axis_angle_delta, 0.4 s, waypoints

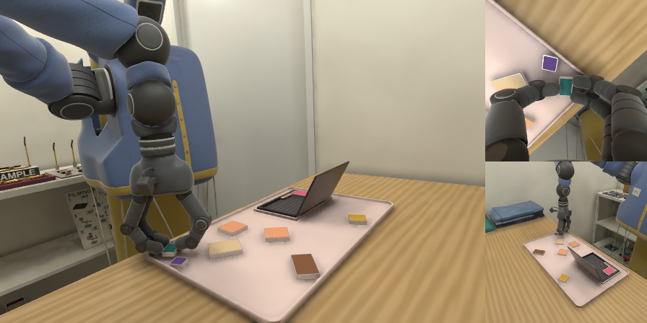R 567 -170 16, -1 0 -100, -67 -74 0, 16, tips 0 -21 158, 15 18 160, -15 18 160. Camera 1055 -328 260, -81 55 -18, 57 82 -7

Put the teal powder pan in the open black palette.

position: -0.3 2.1 2.1; rotation: 0.63 -0.70 -0.33 0.2; gripper: 0.1; thumb: 0.0 0.5 -0.2; index: 0.0 -0.4 -0.1; middle: 0.0 -0.5 -0.2
